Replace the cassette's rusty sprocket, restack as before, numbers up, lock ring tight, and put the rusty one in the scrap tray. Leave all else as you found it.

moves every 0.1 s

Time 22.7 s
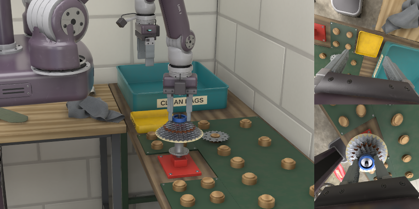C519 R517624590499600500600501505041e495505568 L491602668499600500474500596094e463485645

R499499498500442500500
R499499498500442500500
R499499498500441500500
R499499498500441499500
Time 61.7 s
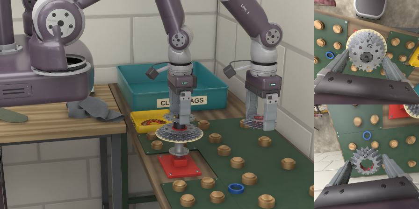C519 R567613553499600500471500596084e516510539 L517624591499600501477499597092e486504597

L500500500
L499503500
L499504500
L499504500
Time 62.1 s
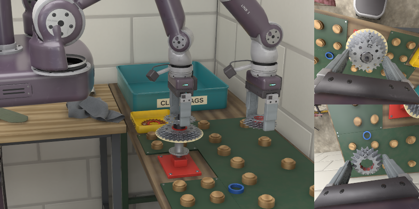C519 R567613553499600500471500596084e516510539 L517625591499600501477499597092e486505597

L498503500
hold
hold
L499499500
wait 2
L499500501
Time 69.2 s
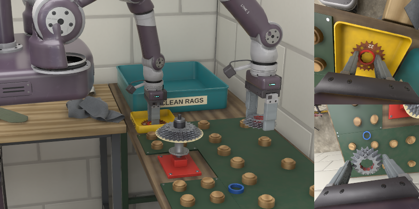C519 R567613554499600500471500596084e516511539 L498661674500600500477500597044e479538659

L500489500
L499479499
L499468499
L499455497
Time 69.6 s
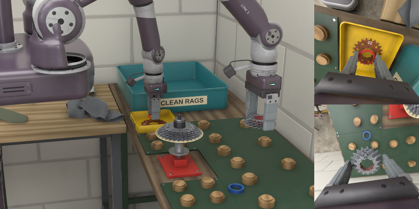C519 R567613554499600500471500596084e516511539 L498653675500600500477500597045e479530658

L500445495
L501441487
L503443477
L507450465
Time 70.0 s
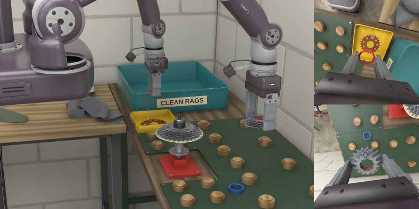C519 R567613554499600500471500596084e516511539 L499628669501600501477499597045e476507651

L510460455
L511470446
L512479441
L513488439
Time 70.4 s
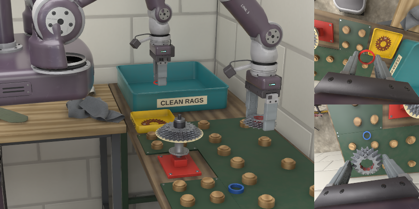C519 R567613554499600500471500596084e516511539 L504615648500600502477499597045e476494635

L513494438
L513497437
L513499437
L513499438
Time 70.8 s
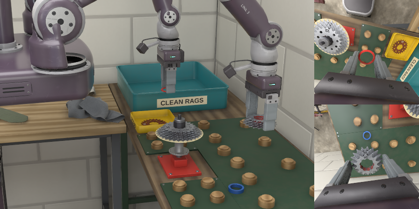C519 R567613554499600500471500596084e516511539 L510613621500600502477498597045e480493617

L513499439
L512501443498500500500
L510504451
L506511463
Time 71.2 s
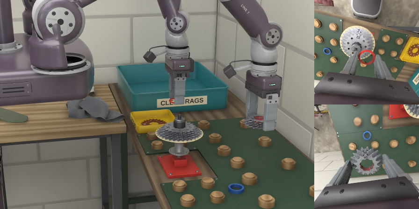C519 R567613553499600500471500596084e516511539 L516614597499600501477499597044e482496602

L504516476
L502519488
L500518497
L499511500
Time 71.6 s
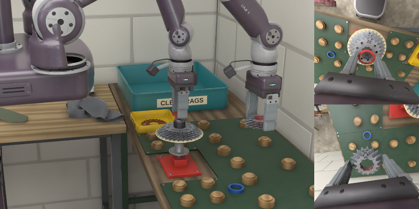C519 R567613553499600500471500596084e516511539 L517622591499600500477499597044e485503597

L498503501
hold
hold
L499502500
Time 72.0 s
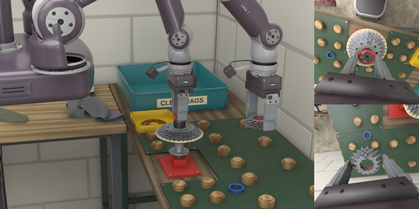C519 R567613553499600500471500596084e516511539 L517623591500600500477500597045e486503597

L499505500
L499505501
L499504501
L499502500
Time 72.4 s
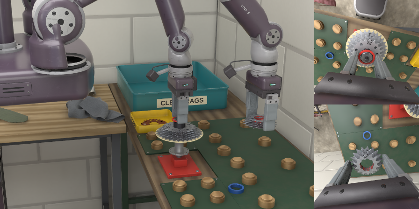C519 R567613553499600500471500596084e516511539 L517625591500600500477500597045e487505597

hold
hold
L498500501
L498502501
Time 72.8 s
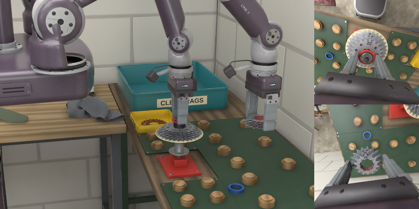C519 R567613553499600500471500596084e516511539 L517626591500600500477500597045e487505597

L499502500
L499501500
hold
hold
hold
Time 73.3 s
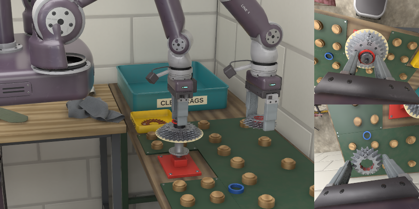C519 R567613553499600500471500596084e516511539 L517627591500600500477500597045e487506597

L499501500
L499503500
L499504501
L499504501
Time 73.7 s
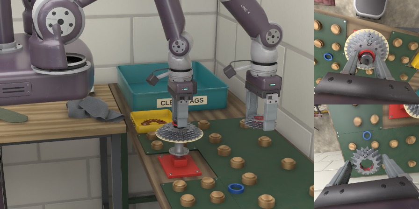C519 R567613553499600500471500596084e516511539 L517628591500600500477500597045e488507597

L499504500
L499504500
L498503500
hold
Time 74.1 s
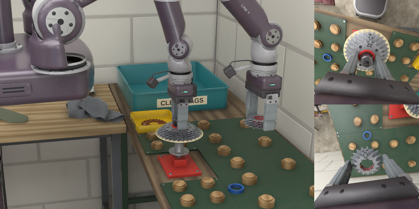C519 R567613553499600500471500596084e516511539 L517630591500600500477500597045e488509597

hold
hold
L499499501501500500510
L499500501501500500508
L499500500500500500500
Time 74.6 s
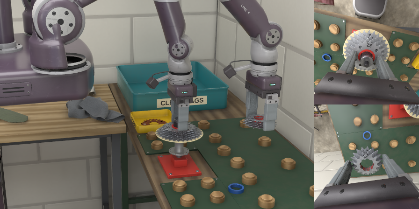C519 R567613553499600500471500596084e516511539 L517630591500600501477499597053e488509596

hold
L499497500
L499494500
L498488500
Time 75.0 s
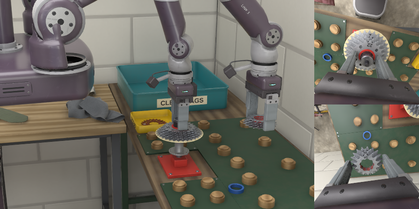C519 R567613553499600500471500596084e516511539 L517629591500600501477499597053e488508596

L498482500
R495498503 L499475502
R489498508 L499468505
R480498514 L498470516
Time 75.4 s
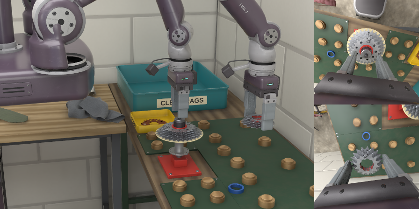C519 R565613555499600500471500596084e515509540 L517619591500600501477499597053e484500598

R472499519 L496480534
R468498524 L495490548
R465499526 L495496557
R464499526 L495499560
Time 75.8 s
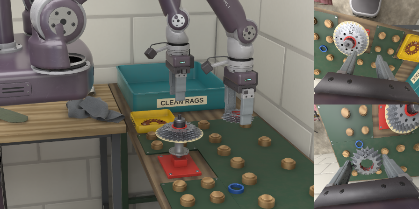C519 R552613564500600499472500596084e509504546 L516613610500600500477500597053e482495610

R464499526 L495500561
R464498525 L494500560
R464498525 L494499558
R464499526 L495499553
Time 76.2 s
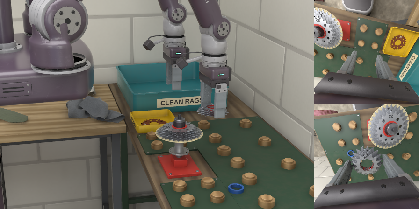C519 R537613576500600499472501596084e501500553 L514613636500600499477500597053e480495627

R464499526501500501500 L496499545
R466500524 L496500534
R468503522 L497500524
R473509518 L498499514
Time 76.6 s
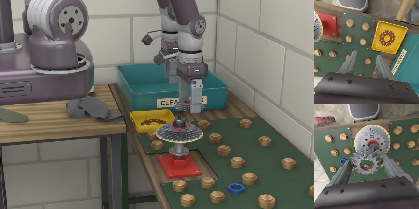C519 R522614587500600499472500596084e493498561 L512613652499600500477500597053e479497636

R481515512 L499499505
R490518506
R496518501 L500499499
R498512499
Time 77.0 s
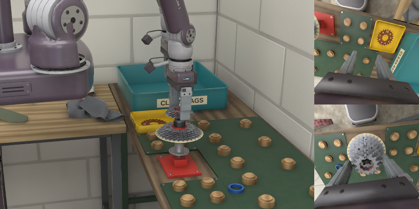C519 R517621591499600499472500596084e493504566 L512613653499600500477500597053e478497637

R499504499
hold
hold
hold
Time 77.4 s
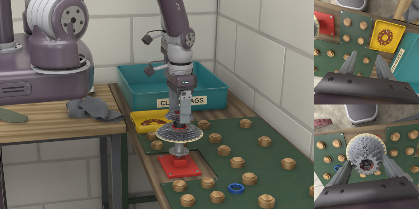C519 R517623591499600500472500596084e493505566 L512613653499600500477500597053e478497637

hold
hold
R500499498 L500499498
hold
R499499498
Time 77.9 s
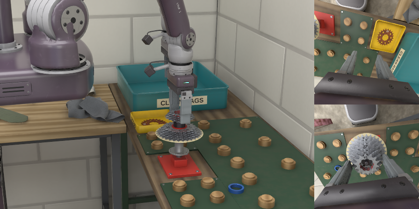C519 R517623590499600500472500596084e493505566 L513613653499600500477499597053e479497637

hold
hold
R499501499
R499504499
R499504499
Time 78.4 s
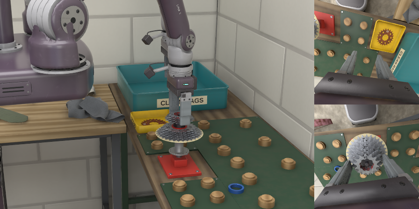C519 R517624590499600500472500596084e493506566 L513613653499600500477499597053e479497637

R499503499
R499502499
hold
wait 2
R500499499
